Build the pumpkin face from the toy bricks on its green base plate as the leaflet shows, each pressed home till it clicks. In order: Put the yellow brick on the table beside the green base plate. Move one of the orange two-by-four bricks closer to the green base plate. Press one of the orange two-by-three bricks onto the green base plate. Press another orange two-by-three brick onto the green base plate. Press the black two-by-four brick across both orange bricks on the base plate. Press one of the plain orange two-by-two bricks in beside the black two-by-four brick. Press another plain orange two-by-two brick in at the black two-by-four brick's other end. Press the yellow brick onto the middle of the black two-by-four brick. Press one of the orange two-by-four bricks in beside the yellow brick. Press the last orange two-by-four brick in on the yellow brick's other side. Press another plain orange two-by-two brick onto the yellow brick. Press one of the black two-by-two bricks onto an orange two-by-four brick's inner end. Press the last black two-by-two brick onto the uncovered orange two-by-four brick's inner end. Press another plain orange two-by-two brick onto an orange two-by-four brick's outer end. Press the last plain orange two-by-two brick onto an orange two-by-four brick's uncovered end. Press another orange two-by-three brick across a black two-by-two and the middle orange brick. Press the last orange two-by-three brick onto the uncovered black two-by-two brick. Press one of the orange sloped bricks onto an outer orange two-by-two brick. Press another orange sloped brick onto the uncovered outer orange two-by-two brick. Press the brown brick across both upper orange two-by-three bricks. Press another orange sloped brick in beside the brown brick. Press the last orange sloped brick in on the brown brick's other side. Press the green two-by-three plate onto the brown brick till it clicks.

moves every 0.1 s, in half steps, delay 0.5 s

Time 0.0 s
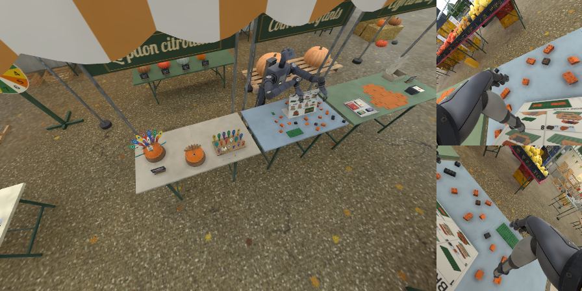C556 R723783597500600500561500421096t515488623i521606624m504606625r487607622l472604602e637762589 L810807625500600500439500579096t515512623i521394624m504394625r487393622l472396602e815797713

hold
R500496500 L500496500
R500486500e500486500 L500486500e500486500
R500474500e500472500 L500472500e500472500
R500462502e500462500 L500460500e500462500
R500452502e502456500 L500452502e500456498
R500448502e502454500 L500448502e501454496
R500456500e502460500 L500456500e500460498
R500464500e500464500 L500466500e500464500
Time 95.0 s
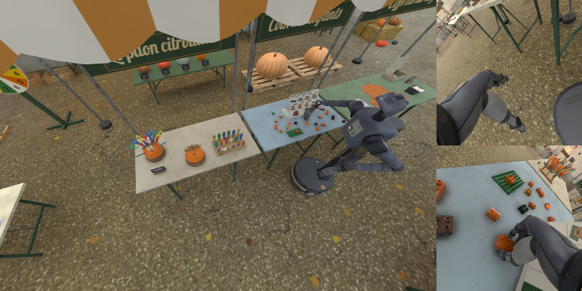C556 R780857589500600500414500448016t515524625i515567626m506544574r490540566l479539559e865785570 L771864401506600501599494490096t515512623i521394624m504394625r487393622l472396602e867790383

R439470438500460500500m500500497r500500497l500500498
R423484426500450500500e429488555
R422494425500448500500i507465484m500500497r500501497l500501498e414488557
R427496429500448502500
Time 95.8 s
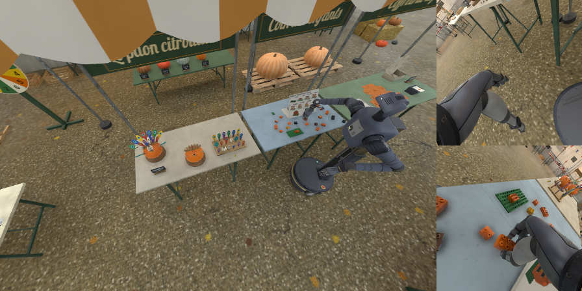C556 R769848578500600500431501428014t515526624i515566625m506544567r490540559l479540554e857781578 L771864401506600501599494490096t515512623i521394624m504394625r487393622l472396602e867791383

R428496431500446502500m500501499r500501499l500501499
R425496428500446502500
R424494424500446500500
R425494426500452500500
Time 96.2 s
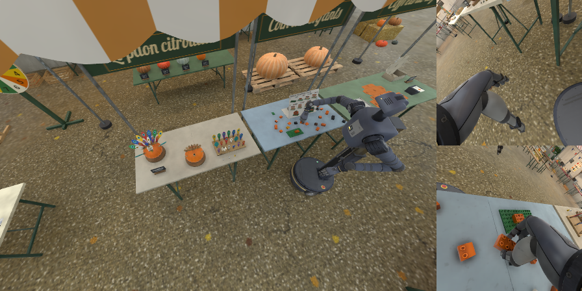C556 R753847562501600500467501406014t515526624i515566625m507544564r490541557l478541552e831786585 L771864401506600501599494490096t515512623i521394624m504394625r487393622l472396602e867791383

R432494434500460500500
R447504448500472502500
R464512462500486502500
R480512479500494500500
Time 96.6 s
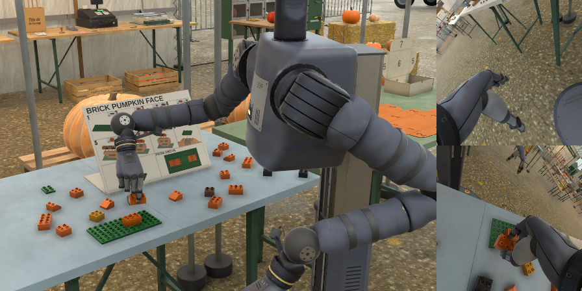C520 R438666600500600500535500406014t515526624i515566625m507545563r490542556l478542551e496613654 L517682472506600503597494525096t515512623i521394624m504394625r487393622l472396602e613609487

hold
hold
hold
R499508502500502500500
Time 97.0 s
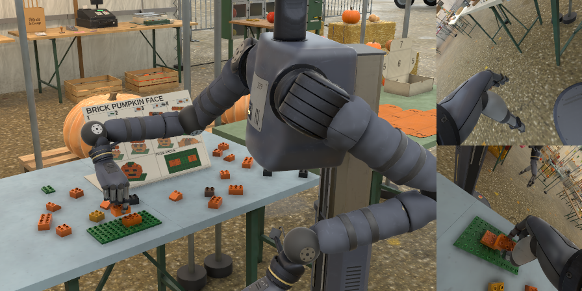C520 R429665582500600500562500421015t515526624i515566625m507546562r490542556l478542551e478618637 L517682472506600503597494525096t515512623i521394624m504394625r487393622l472396602e613609487

R496518502
R497524501
R499524502
R502520501
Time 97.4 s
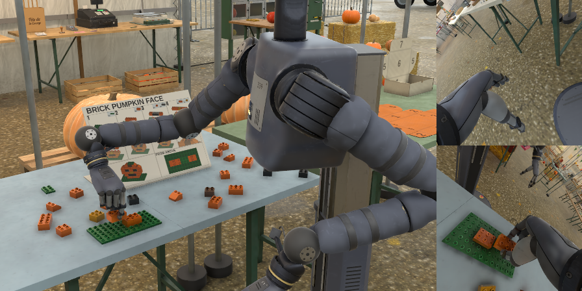C520 R428667579500600500564500423015t515526624i515566625m507546562r490542556l478542551e476619634 L517682472506600503597494525096t515512623i521394624m504394625r487393622l472396602e613609487

R502514501
R500510500500500500500
R500510500
R500516500
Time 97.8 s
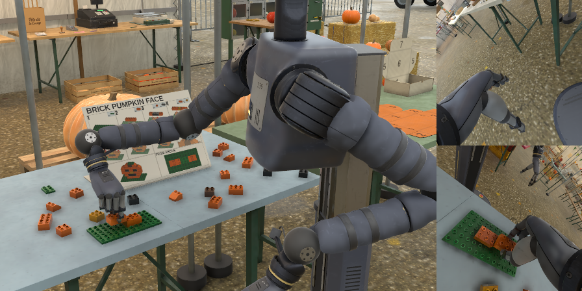C520 R427670579500600500563500422015t515526624i515566625m507546562r490542556l478542551e476619633 L517682472506600503597494525096t515512623i521394624m504394625r487393622l472396602e613609487

R500524500
R500526500501500498500
R502528501
hold
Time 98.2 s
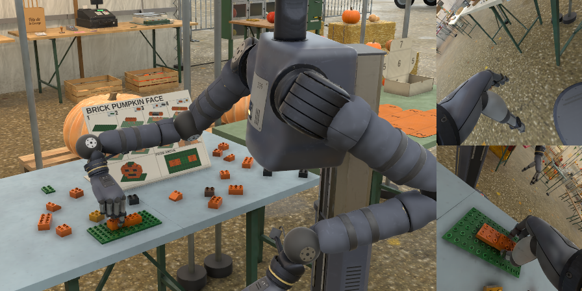C520 R427673579500600500563500422015t515526624i515566625m507546562r490542556l478542551e477620632 L517682472506600503597494525096t515512623i521394624m504394625r487393622l472396602e613609487

hold
R500516500
R502510501
R502508501
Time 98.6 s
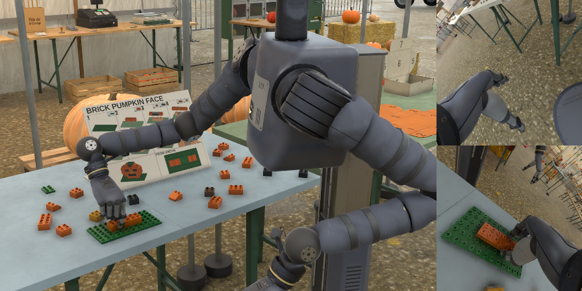C520 R427675579500600500563500422015t515526624i515566625m507546562r490542556l478542551e477620632 L517682472505600503597494525096t515512623i521394624m504394625r487393622l472396602e613609487

hold
hold
R500504500t501519495i503481494
R500500500t501500500i500499500
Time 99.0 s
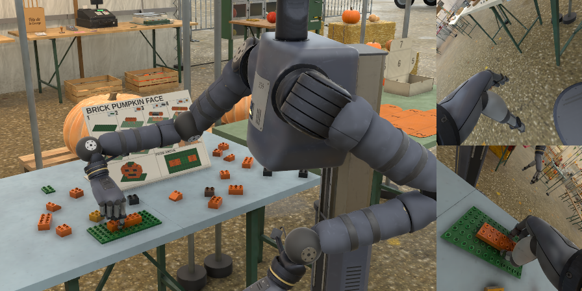C520 R427675579500600500563500422015t515526624i515565625m507546562r490542556l478542551e476620631 L517682472505600503597494525096t515512623i521394624m504394625r487393622l472396602e613609487

R500498500t500499500i500501500
R499496502t500498500i500503500
R500484500t500497500i500503500
R500474500t500493500i500507500m500499503r500499502l500499501
R500480500t500490500i500510500m500498507r500497503l501497503
R500492500t500493500m500498507r500499506l500499504
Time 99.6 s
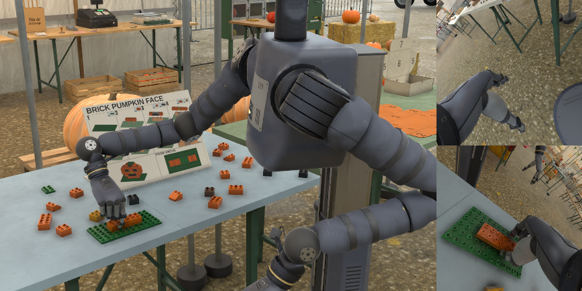C520 R427674579501600501563500423017t515524625i515567625m507546562r490542556l478542551e477620632 L517682472506600503597494525096t515512623i521394624m504394625r487393622l472396602e613609487

Rm500499507r500499504l500499503
Rm500500505r500500503l500501504
Rr500500502l501499504
Rt500501500r500500502l501499504e507514486
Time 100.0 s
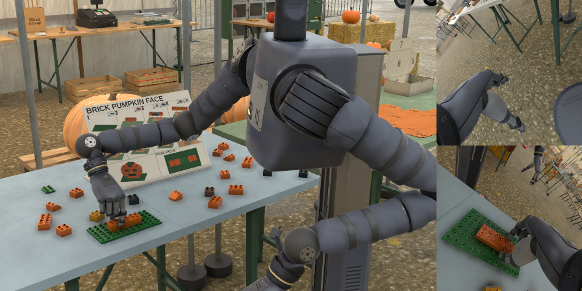C520 R427671579501600501563500422023t515521625i515571626m507545563r490542556l478542551e476620632 L517682472506600503597494525096t515512623i521394624m504394625r487393622l472396602e613609487

Rt500501500m500500501r500500502e514528471
Rr500500502e517534463
Rr500500502e515534459
Re513532458
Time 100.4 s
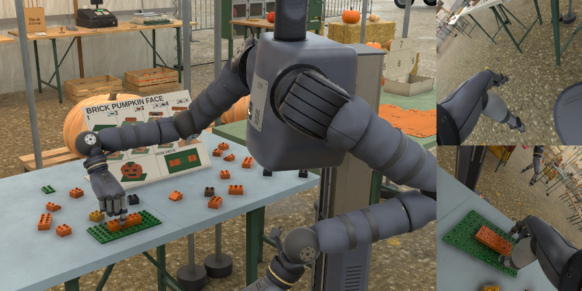C520 R427670579501600501563500422033t515514625i515579625m507543573r490540562l478540556e476619633 L517682472506600503597494525096t515512623i521394624m504394625r487393622l472396602e613609487

Re511526462
hold
hold
R507492507500502500500e506498516
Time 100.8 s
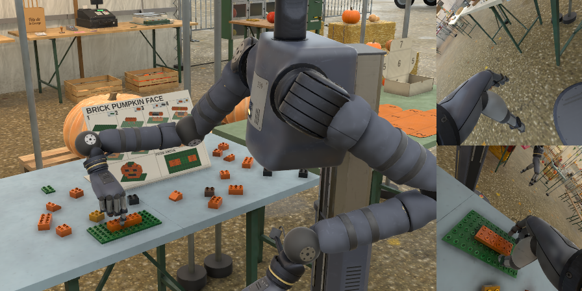C520 R427670579501600500563500422032t515514625i515579625m507543574r490540564l479539559e479624628 L517682472506600503597494525096t515512623i521394624m504394625r487393622l472396602e613609487

R519484518500508500500e517492543
R545484544500522500500e550482591
R573488567500536500500e587474622
R592492582500546500500
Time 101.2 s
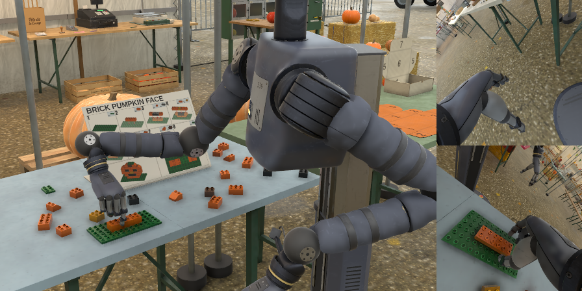C520 R427670579501600500563500422032t515514625i515579625m507543574r490540566l479539560e481629621 L517682472506600503597494525096t515512623i521394624m504394625r487393622l472396602e613609487

R598494584498550499500
R595496582498552499500e653478570
R591500580500554500500e656478543
R590504579500554500500e660476522
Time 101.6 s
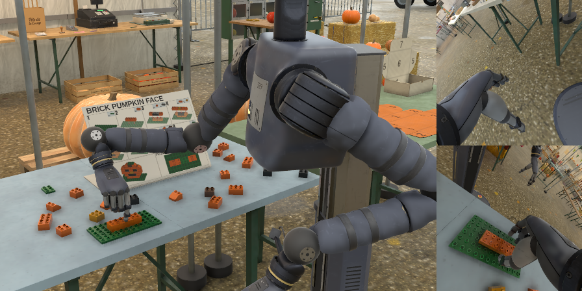C520 R432668583501600501557500418032t515514625i515579625m507543574r490540566l479539560e486627630 L517682472506600503597494525096t515512623i521394624m504394625r487393622l472396602e613609487

R590504579501556498500e658472501
R588502577501556498500e653474479
R587502579501556498500
R586502576501556498500
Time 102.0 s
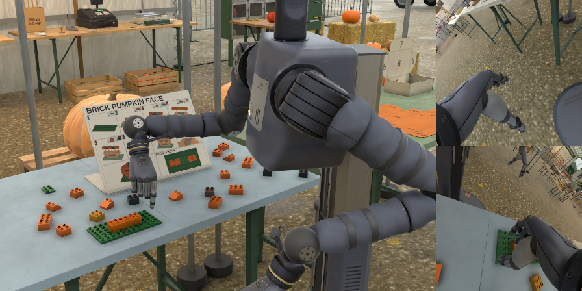C520 R453666603500600500520500402032t515514625i515579625m507543574r490540566l479539560e522621654 L517682472506600503597494525096t515512623i521394624m504394625r487393622l472396602e613609487

R585500575503556499500
R582500576503556499500e602496407
R582500576501556498500e578524382
R584502572500556500500e561518387
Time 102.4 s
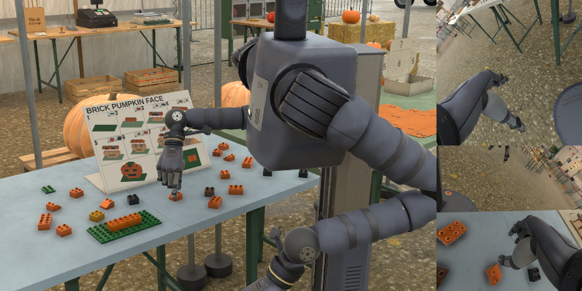C520 R472667620500600499479499402032t515514625i515579625m507543574r490540566l479539560e555615651 L517682472506600503597494525096t515512623i521394624m504394625r487393622l472396602e613609487

R586504574500556500500e553496413
R586504576501556498500e545482432
R588502577501556498500e536482442
R591502580501556498500
